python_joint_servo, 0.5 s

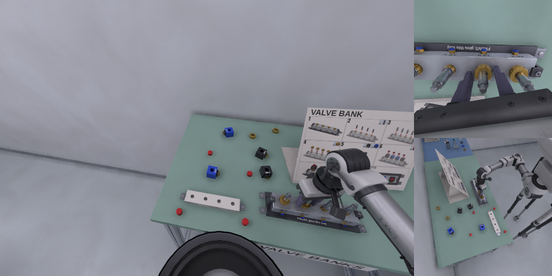R joints 103 85 -90 124 -94 93 5, 540 -267 63, 0 0 -100, -26 97 0, 40. Torso joints 673. Base. Camera 249 15 615, 68 13 -72, 19 -98 0
arm.servo_j([1.806, 1.489, -1.575, 2.159, -1.643, 1.616, 0.088])
arm.gripper.move(0.040)
torso.move(0.673)
base.move(0.000, 0.000, 0.000)

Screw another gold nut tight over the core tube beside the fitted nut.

arm.servo_j([1.805, 1.504, -1.584, 2.156, -1.633, 1.600, -1.058])
